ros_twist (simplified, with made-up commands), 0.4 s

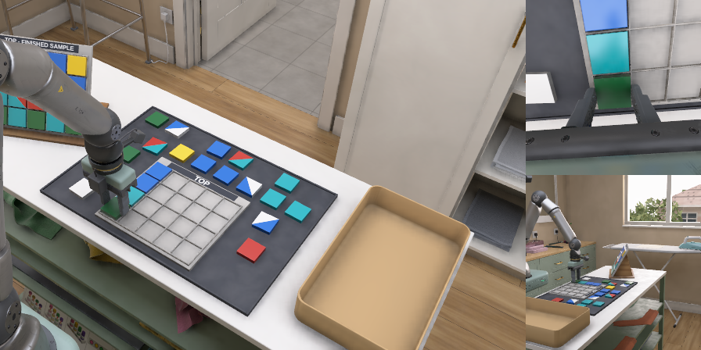R 419 103 898, 0 0 -100, -1 -100 0, 45. Base. Camera -135 -557 1818, 63 33 -70, 53 -85 7

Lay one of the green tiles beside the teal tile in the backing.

twist: {linear: {x: 0.001, y: 0.000, z: -0.014}, angular: {x: 0.00, y: 0.00, z: 0.00}}
gripper: {position: 0.039}
cmd_vel: {linear: {x: 0.000, y: 0.000}, angular: {z: 0.000}}
